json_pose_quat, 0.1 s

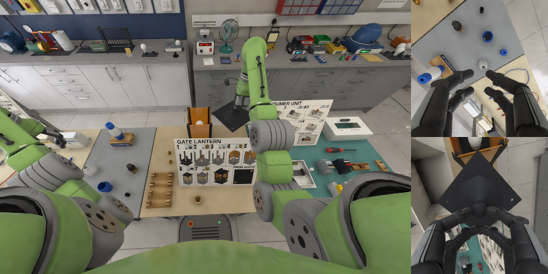R 615 -194 316, 1 0 -100, 98 -17 1, 20, tips 18 -18 145, 18 18 145, -18 5 141, -18 -5 141. L 407 600 313, 0 -1 -100, -83 56 0, 21, tips 18 18 146, 18 -18 147, -18 -18 146, -18 18 147. Base. Head -2 56. Camera 106 -2 801, 55 -2 -83, -4 -100 0
{"right": {"position": [0.615, -0.194, 0.316], "rotation": [0.003, 0.766, 0.642, 0.006], "gripper": 0.020, "thumb": [0.018, -0.018, 0.145], "index": [0.018, 0.018, 0.145], "middle": [-0.018, 0.005, 0.141], "ring": [-0.018, -0.005, 0.141]}, "left": {"position": [0.407, 0.600, 0.313], "rotation": [0.002, 0.470, -0.883, 0.003], "gripper": 0.021, "thumb": [0.018, 0.018, 0.146], "index": [0.018, -0.018, 0.147], "middle": [-0.018, -0.018, 0.146], "ring": [-0.018, 0.018, 0.147]}, "base": [0.000, 0.000, 0.000], "head": [-0.042, 0.980]}

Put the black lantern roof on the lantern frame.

{"right": {"position": [0.602, -0.139, 0.330], "rotation": [-0.002, 0.846, 0.534, 0.001], "gripper": 0.005, "thumb": [0.018, 0.012, 0.129], "index": [0.018, -0.024, 0.119], "middle": [-0.018, -0.022, 0.123], "ring": [-0.018, 0.022, 0.123]}, "left": {"position": [0.406, 0.601, 0.312], "gripper": 0.020, "thumb": [0.018, 0.019, 0.146], "ring": [-0.018, 0.019, 0.147]}}
